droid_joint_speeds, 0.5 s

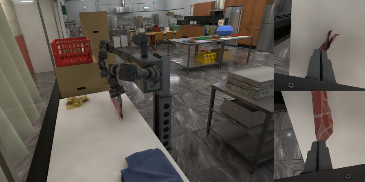R joints 123 42 -114 134 -66 30 91, 356 -242 1005, -23 10 -97, 97 3 -23, 2. L joints 117 44 -106 137 -69 29 97, 343 232 1004, -23 -14 -96, 97 2 -23, 2. Torso joints 703. Base. Camera 553 1417 1604, -26 -88 -40, -95 30 -5

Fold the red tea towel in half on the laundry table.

[-0.05, 0.01, 0.05, 0.09, 0.08, 0.06, 0.15, 1.00, 0.01, 0.17, -0.02, 0.12, 0.04, 0.07, 0.02, 0.98, -0.001, 0.000, 0.000, 0.000]
